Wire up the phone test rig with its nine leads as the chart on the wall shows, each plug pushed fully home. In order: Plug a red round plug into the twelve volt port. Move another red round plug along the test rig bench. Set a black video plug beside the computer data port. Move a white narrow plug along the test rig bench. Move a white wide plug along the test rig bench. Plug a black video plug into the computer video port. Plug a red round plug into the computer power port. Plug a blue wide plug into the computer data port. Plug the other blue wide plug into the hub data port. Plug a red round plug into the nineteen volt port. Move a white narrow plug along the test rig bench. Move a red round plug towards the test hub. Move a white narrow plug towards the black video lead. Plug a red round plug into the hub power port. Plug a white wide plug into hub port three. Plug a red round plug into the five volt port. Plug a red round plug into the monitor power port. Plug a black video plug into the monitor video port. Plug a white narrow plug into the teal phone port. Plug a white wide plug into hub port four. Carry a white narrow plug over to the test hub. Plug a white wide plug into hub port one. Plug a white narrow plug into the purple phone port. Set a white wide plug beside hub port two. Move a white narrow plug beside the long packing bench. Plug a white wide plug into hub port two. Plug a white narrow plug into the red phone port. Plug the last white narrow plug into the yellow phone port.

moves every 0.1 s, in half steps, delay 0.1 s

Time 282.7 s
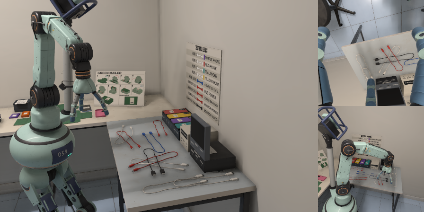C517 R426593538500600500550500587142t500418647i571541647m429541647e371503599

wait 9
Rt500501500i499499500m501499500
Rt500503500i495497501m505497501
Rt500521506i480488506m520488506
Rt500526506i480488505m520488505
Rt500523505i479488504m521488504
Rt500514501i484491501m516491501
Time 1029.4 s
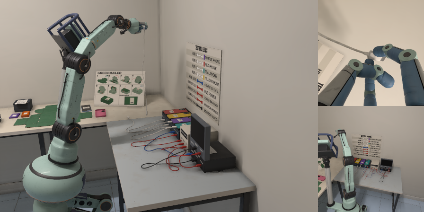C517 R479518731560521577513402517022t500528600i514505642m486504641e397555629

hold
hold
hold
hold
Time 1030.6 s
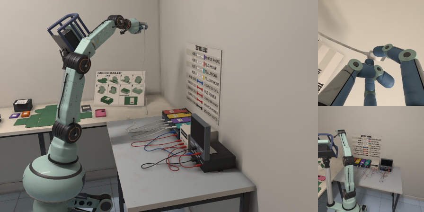C517 R479518731560521577513402517022t500528600i514505642m486504641e397555629

hold
hold
hold
hold
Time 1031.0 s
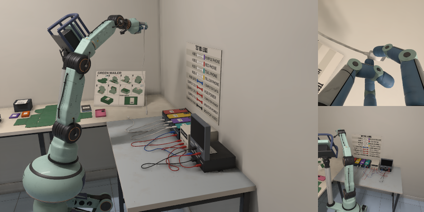C517 R479518731560521577513402517022t500528600i514505642m486504641e397555629

hold
hold
hold
hold
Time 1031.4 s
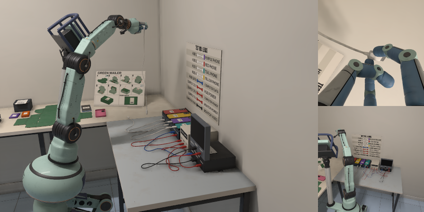C517 R479518731560521577513402517022t500528600i514505642m486504641e397555629

hold
hold
hold
hold
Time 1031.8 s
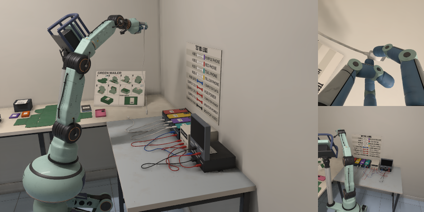C517 R479518731560521577513402517022t500528600i514505642m486504641e397555629

hold
hold
R504514505
R506534509498500503500
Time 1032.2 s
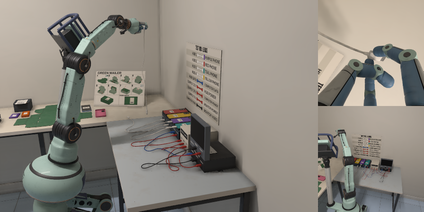C517 R479518731560521577513402516022t500528600i514505642m486504641e397555628

R502556511495498504500
R496574509492496504500
R480580500491492506500
R466576493490488507500
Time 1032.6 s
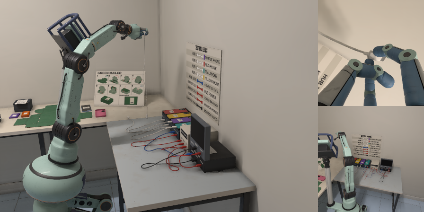C517 R479532733558526577515403521022t500528600i514505642m486504641e393554623

R456572486487488511500
R452568485485488511500
R447568482482488512500
R447564482482490512500
